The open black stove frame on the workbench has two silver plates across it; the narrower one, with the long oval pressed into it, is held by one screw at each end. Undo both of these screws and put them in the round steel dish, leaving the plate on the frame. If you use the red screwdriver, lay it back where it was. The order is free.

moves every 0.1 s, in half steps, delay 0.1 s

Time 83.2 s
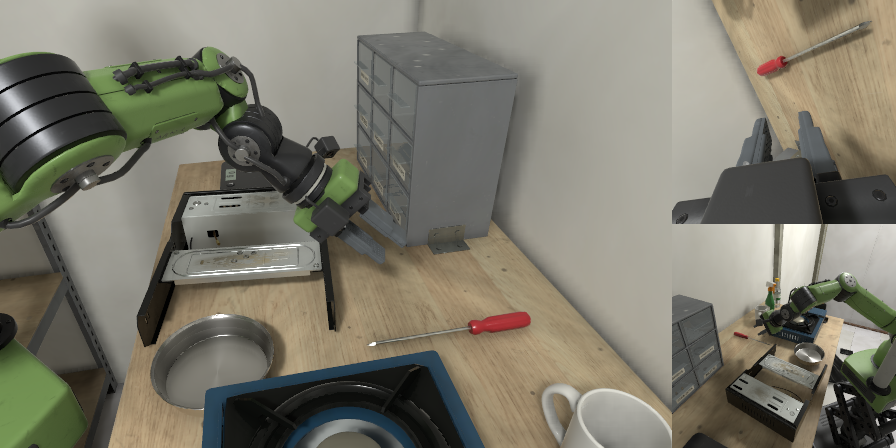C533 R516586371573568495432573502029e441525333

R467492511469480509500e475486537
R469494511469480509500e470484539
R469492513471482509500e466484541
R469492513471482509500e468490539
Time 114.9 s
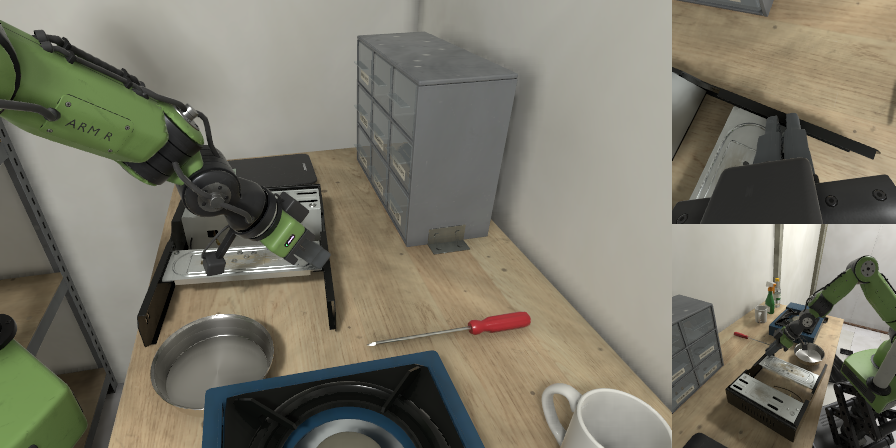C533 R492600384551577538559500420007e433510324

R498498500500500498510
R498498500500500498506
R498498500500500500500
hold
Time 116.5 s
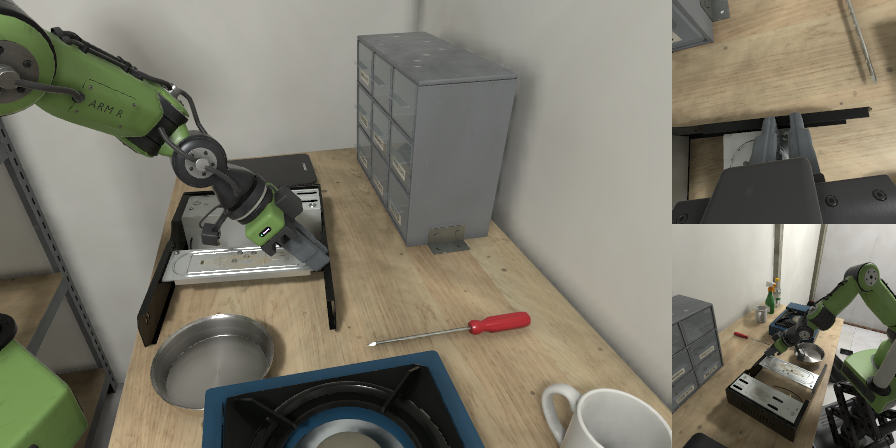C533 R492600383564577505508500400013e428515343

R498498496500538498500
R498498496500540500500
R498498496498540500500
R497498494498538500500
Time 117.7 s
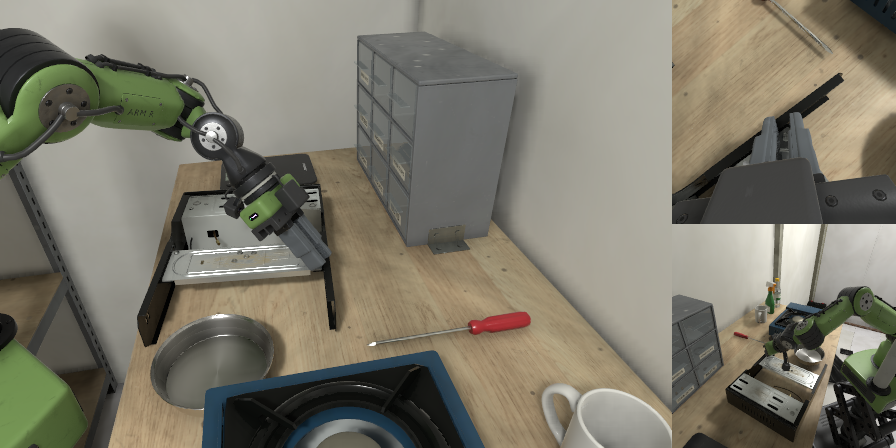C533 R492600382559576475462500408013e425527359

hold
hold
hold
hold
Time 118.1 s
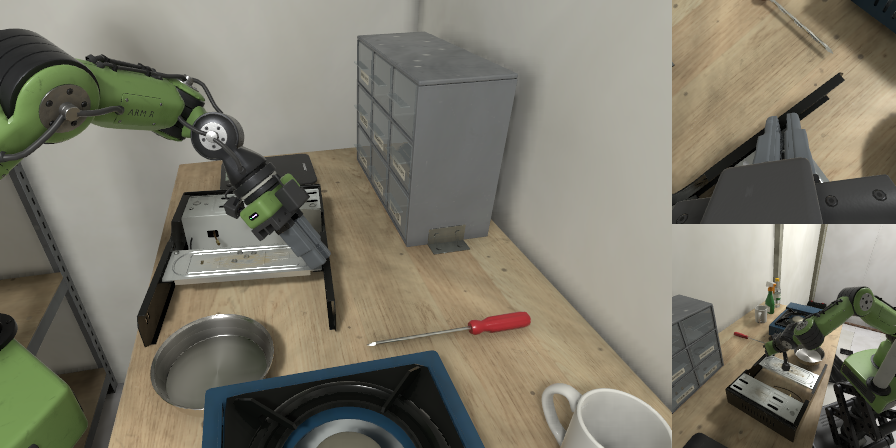C533 R492600382559577475462500408007e425527359

R498498498500498500500
R500498498500484500500
R498498500500468500500
R498498500500462500500
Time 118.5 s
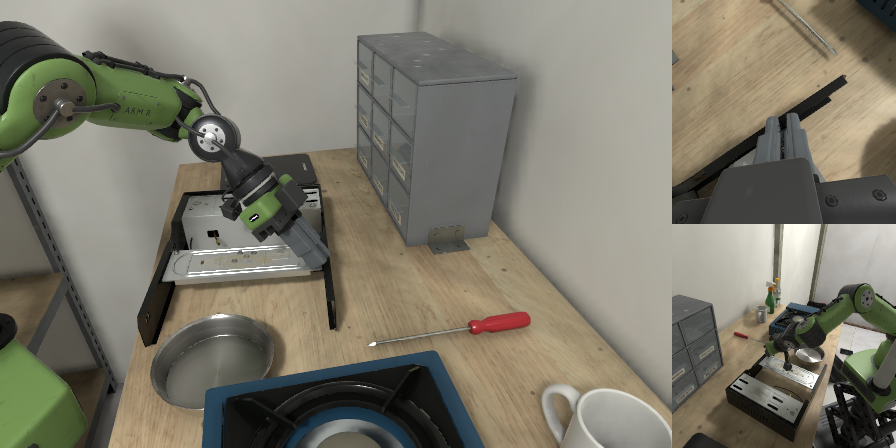C533 R492600382562576483473500404007e426523354

R498498500500462502500
R498498502500462502500
R498498502500462500500
R498498502500462500500
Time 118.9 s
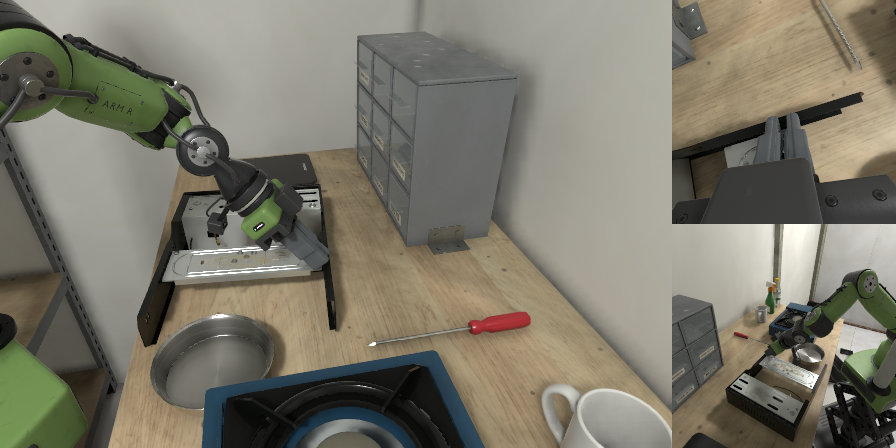C533 R492600383564576502502500400007e427515344

R498498502500462500500
R496498502498462500500
R496498500498460500500
R496498500500462500500
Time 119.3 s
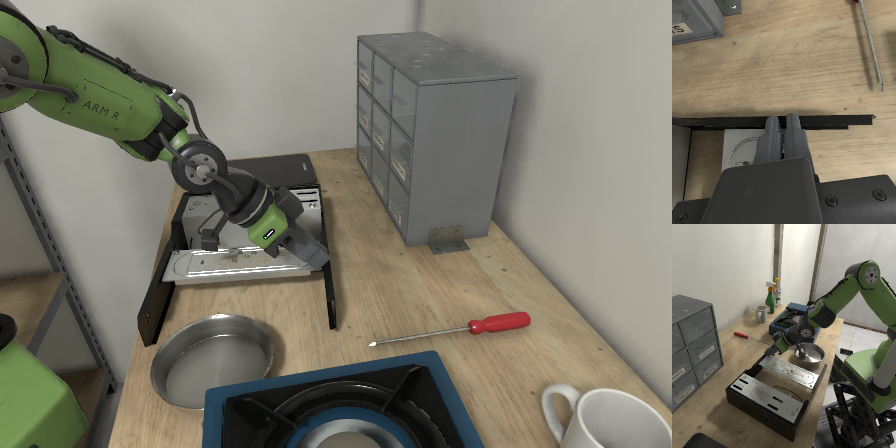C533 R492600384561576520531500405007e429511335

R496498500500462500500
R496498502498462500500
R496498500498464500500
R498498500500478500500
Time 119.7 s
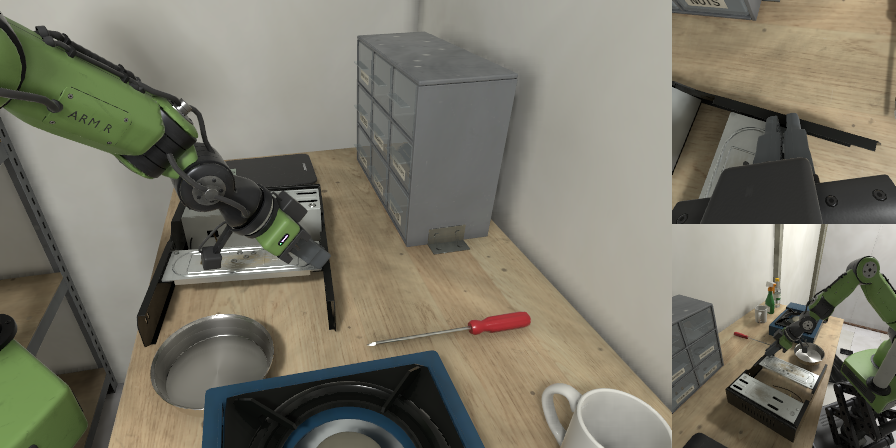C533 R492600384553577537557500418007e432510326

hold
hold
hold
R498496498500500500500
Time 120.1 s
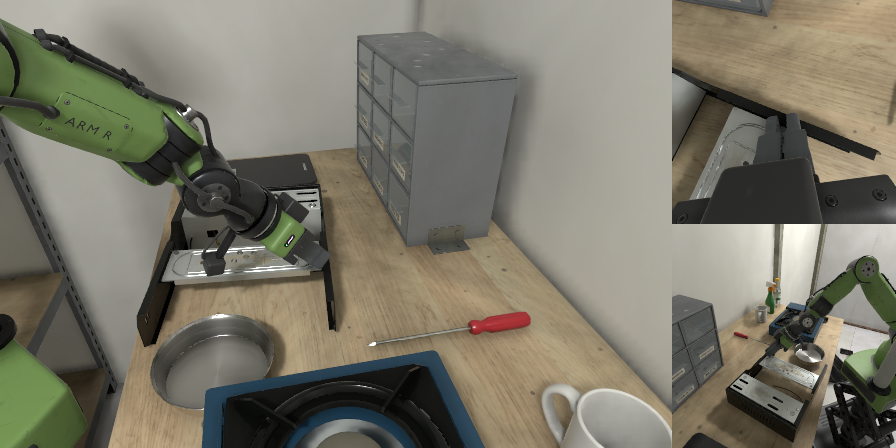C533 R492600384552577538559500420007e432510325

R498496498500500500510
R498496498500500500506
hold
hold
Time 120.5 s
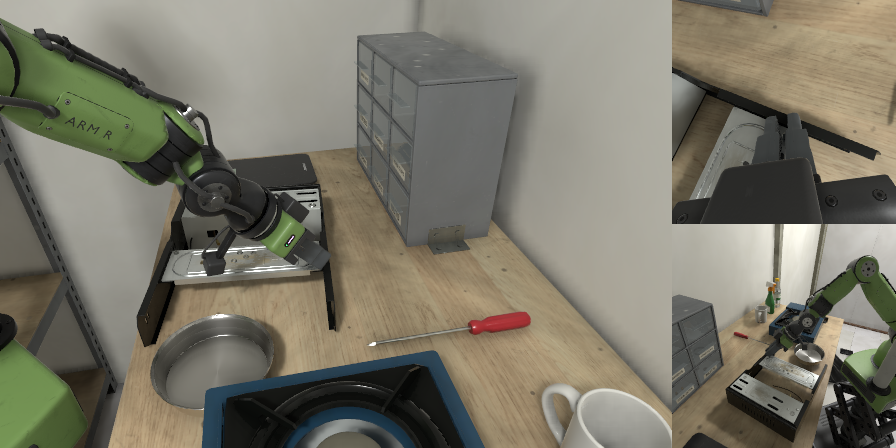C533 R492600384551577538559500420013e432510325

R498498500500508500500
R500498498500524500500
R500498498500536500500
R498498498500540498500
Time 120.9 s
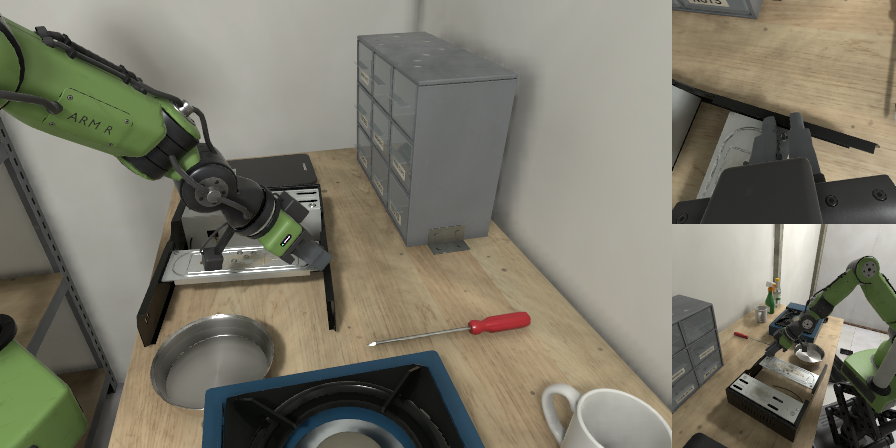C533 R492600384557577530546501411013e431510329

R498498496500540498500
R498498496500540500500
R498496496498538500500
R498496496498538500500
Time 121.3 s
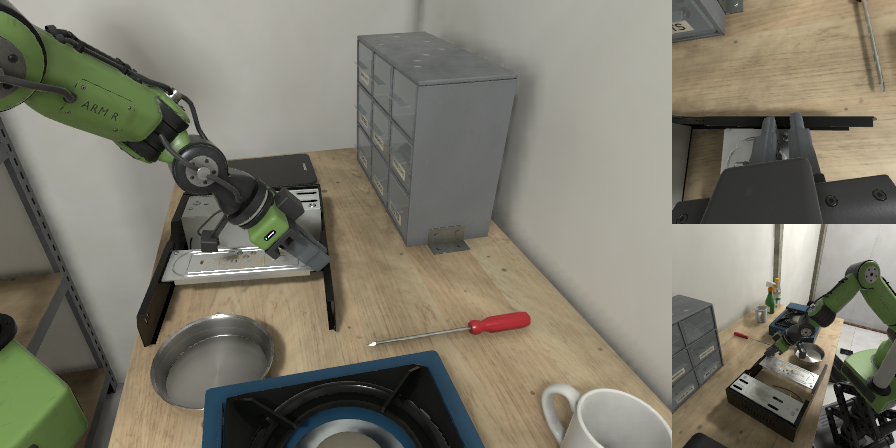C533 R492600383563577512519500402013e428513339

R498498496500540500500
R498498496500540498500
R497498494500538498500
R498498496500538500500
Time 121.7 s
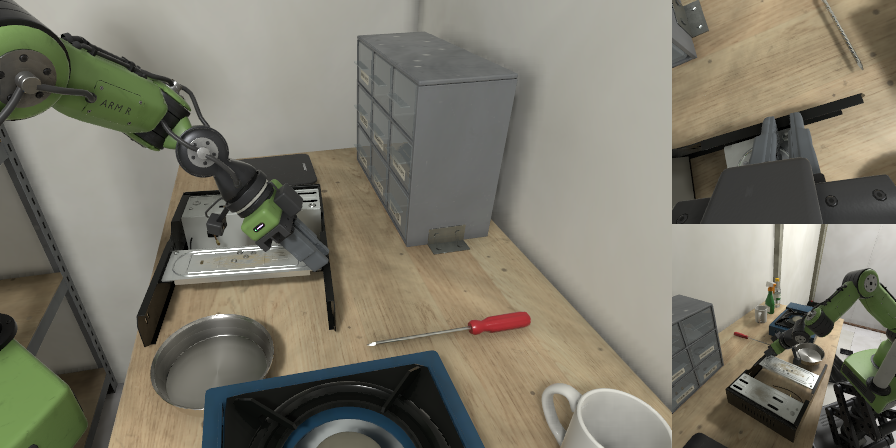C533 R492600382564577493489500401013e426518348

R497498494500540500500
R498498496498540500500
R498496496498530500500
hold
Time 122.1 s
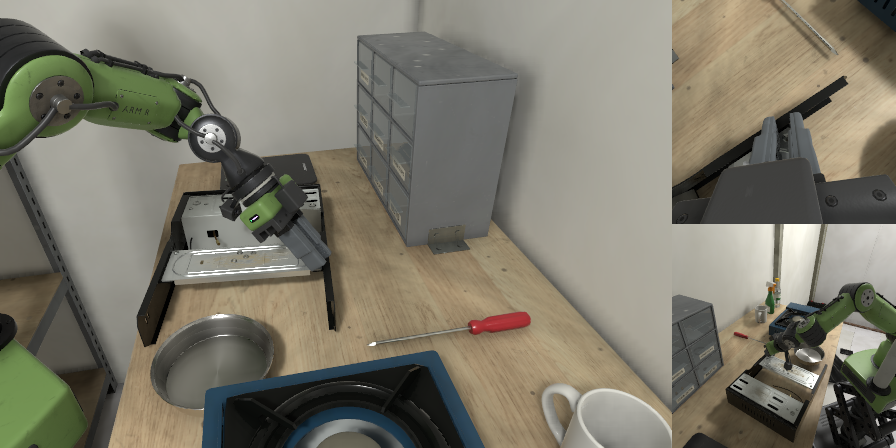C533 R492600382559577476463500407013e424526358

hold
R500498496500500498500
hold
R498498500
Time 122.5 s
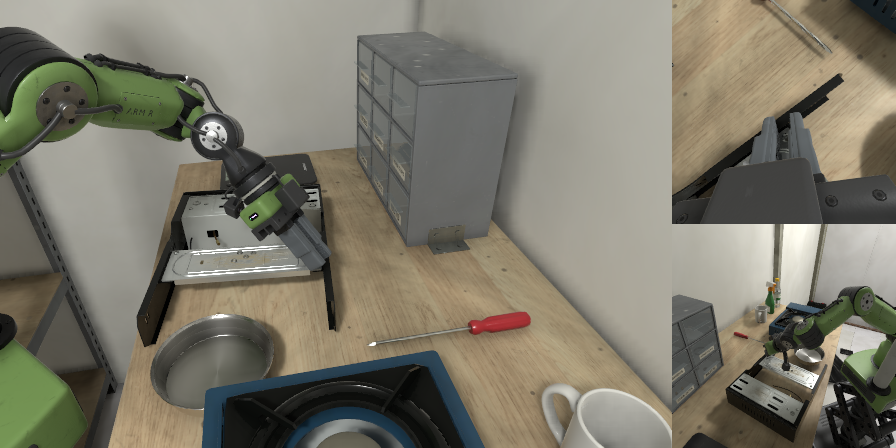C533 R492600382559576475462500408013e424527359

R498496500500500500487
hold
R498498498
hold
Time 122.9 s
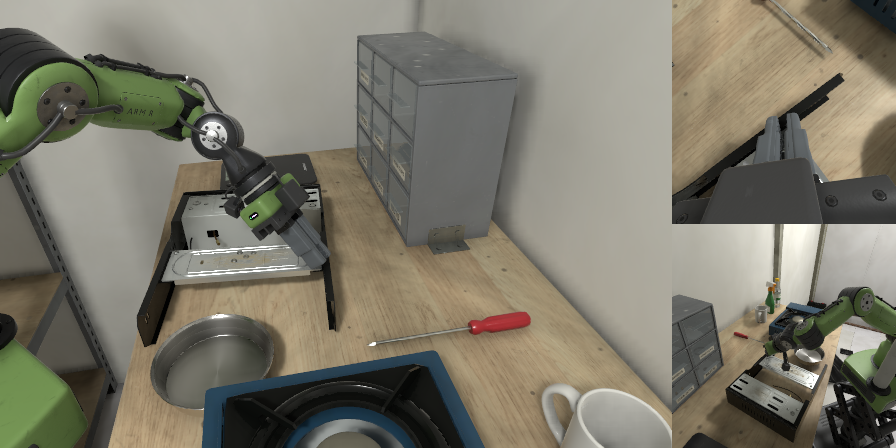C533 R492600382559577475462500408007e424527359

hold
hold
R498498498500492500500
R498498500500476500500
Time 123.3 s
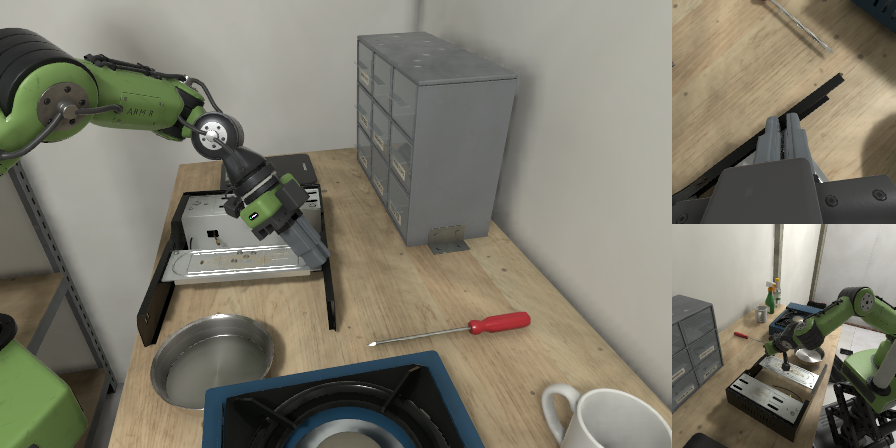C533 R492600382560576476464500407007e424526358

R498498502502464500500e518466454
R498498502500462502500
R498498500500462502500
R498498502500462500500
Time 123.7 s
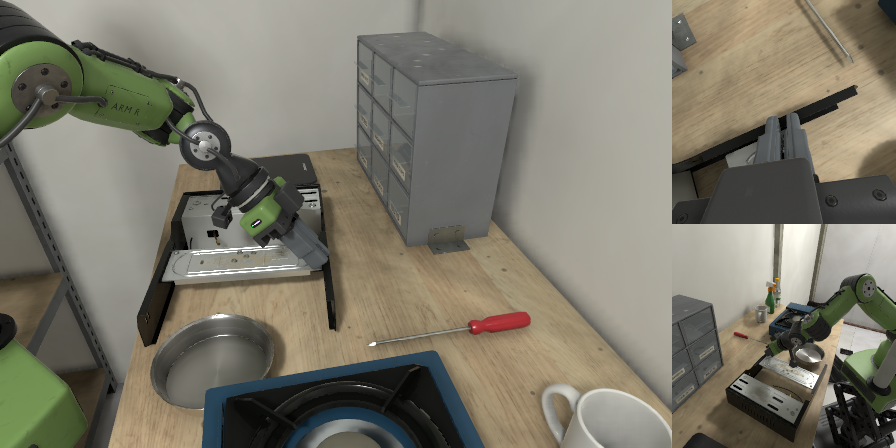C533 R492600383564577495491500400007e427518347

R498498500500462500500
R498498502498462500500
R498498500498460500500
R496498500500460500500
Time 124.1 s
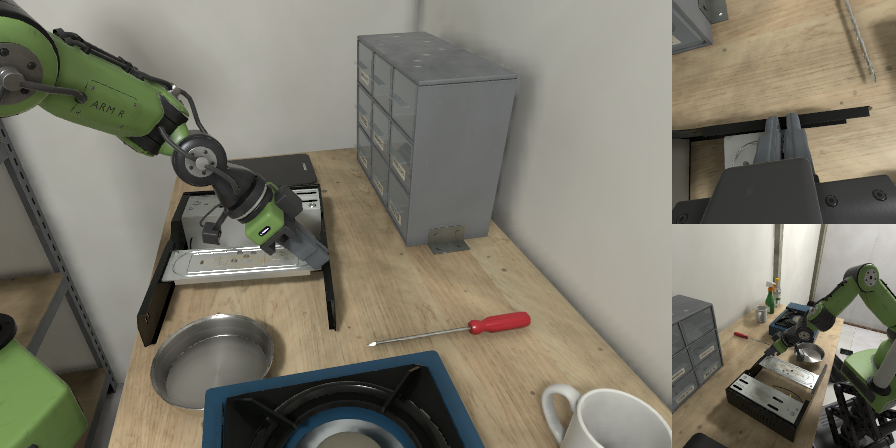C533 R492600383563577513521500402007e429513338

R496498500500462500500
R498498500500462500500
R498498502498462500500
R498498502498462500500
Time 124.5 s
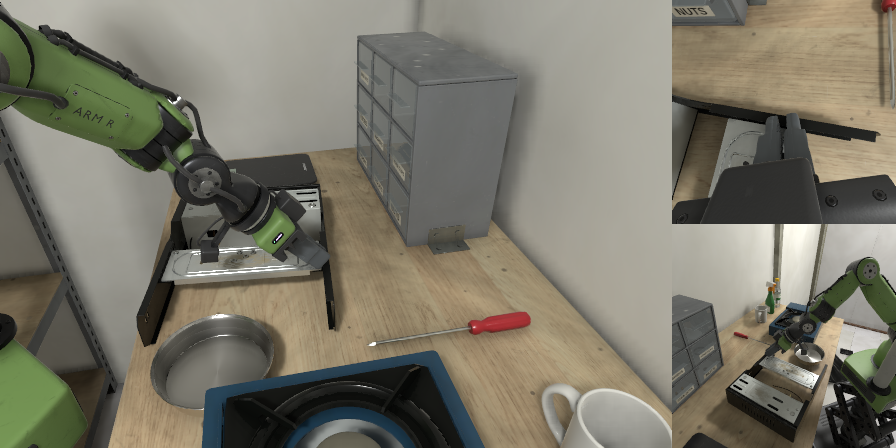C533 R492600384556577531548500412007e431510328

R498498500500470500500
hold
hold
hold
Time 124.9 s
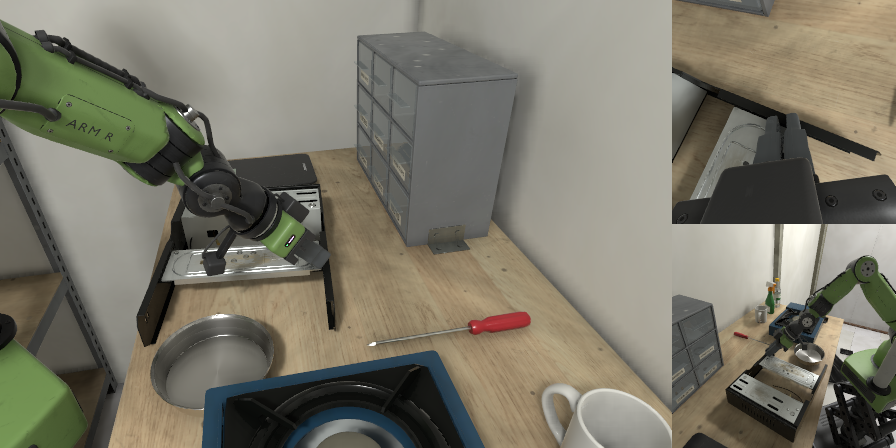C533 R492600384551577539560501420007e433510324

R498498498500500498510
R498498498500500498506
hold
hold
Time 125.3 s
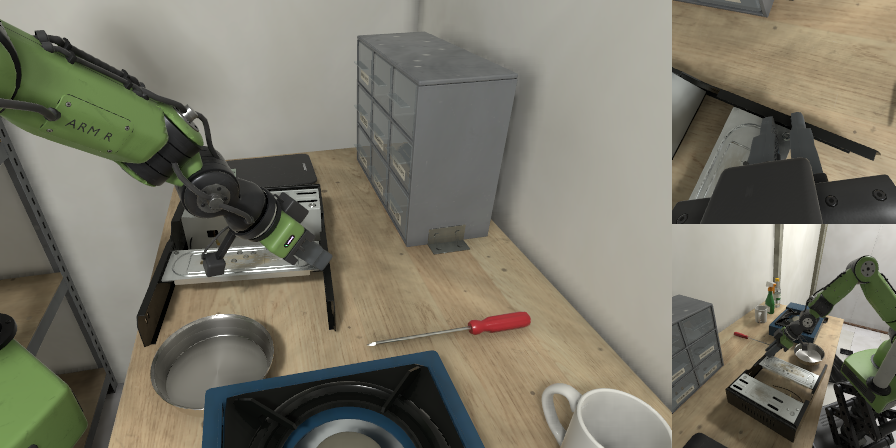C533 R492600384552576538559500420017e433510324

R498498498500508500500
R500498498500524500500
R500498498500536500500
R498496498500540500500
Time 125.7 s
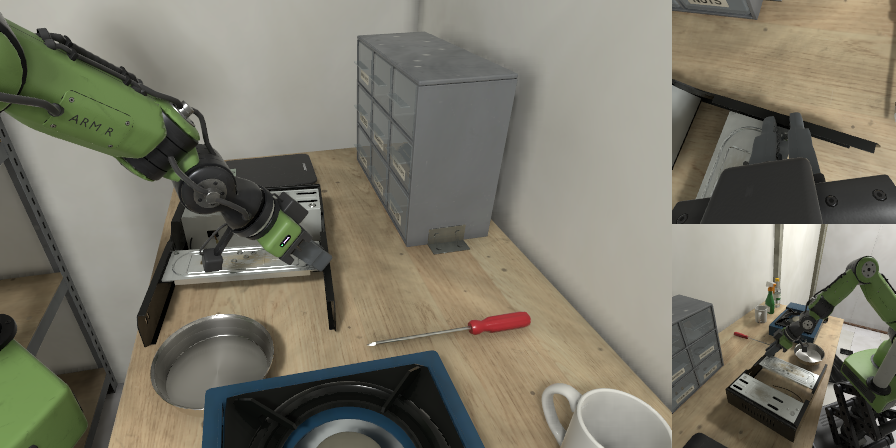C533 R492600384557576530546500411013e431511329

R498496496500540500500
R498498496500538500500
R500498496500538500500
R500496496498540500500
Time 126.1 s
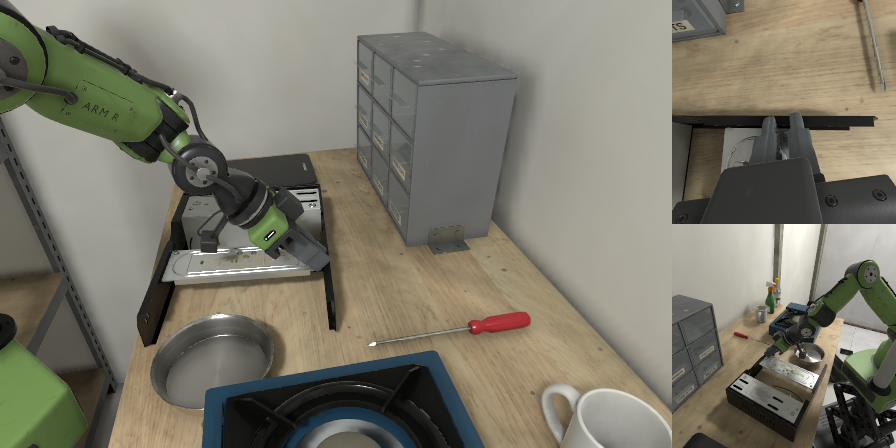C533 R492600383563577513519501402013e429513338

R498498496498540500500
R498498496500538498500
R497498494500538498500
R497498494500540500500
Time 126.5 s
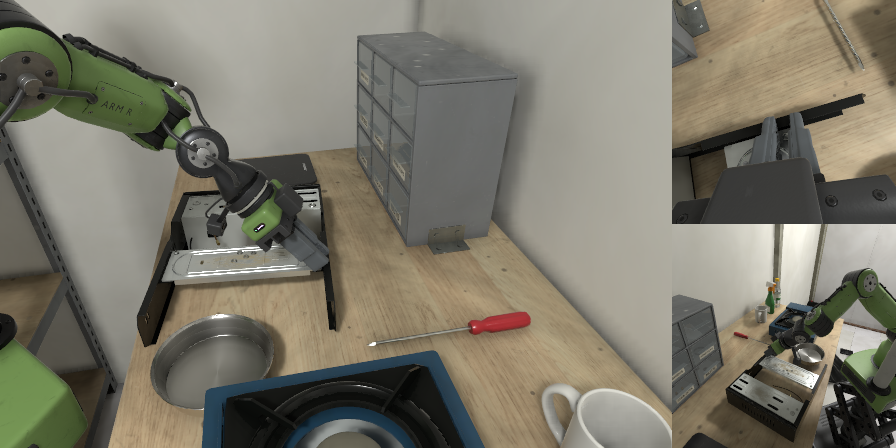C533 R492600382564577493489500401013e427518348

R498496496500540500500
R498496496500538500500
R498498496500530500500
hold
